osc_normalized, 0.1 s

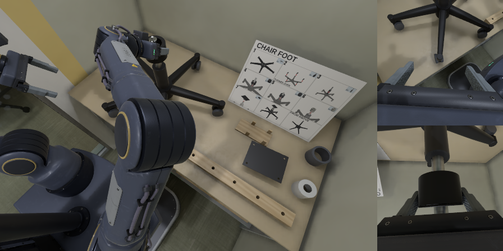R 577 107 323, 77 17 -61, -21 98 0, 82. L 276 336 285, 49 -37 -79, -60 -80 0, 110. Base. Camera 221 -301 743, 36 27 -89, 57 -82 -2

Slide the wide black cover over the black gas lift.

[-0.002, 0.000, -0.070, 0.000, 0.000, 0.000, -0.32, 0.000, 0.000, 0.000, 0.000, 0.000, 0.000, -1.00, 0.000, 0.000, 0.000]
